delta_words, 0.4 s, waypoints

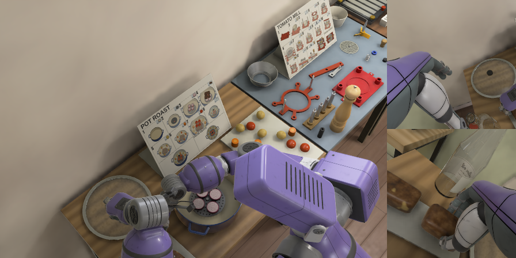R -139 1403 548, 0 100 0, -68 0 -73, 40, tips 15 19 124, 24 75 125, 7 74 125, -10 40 62. L -182 1029 452, 0 100 0, 81 0 -59, 96, tips 15 12 123, 23 -106 124, 6 -106 125, -10 -40 67. Base. Camera 2196, -1 81 58, 100 1 0

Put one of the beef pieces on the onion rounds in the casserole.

R right 8 up 32 away 4 cw 2 close 15t501512498i500493499m500495499r500500496 L right 0t500500500i499500500m500500500r500500500 B500500500
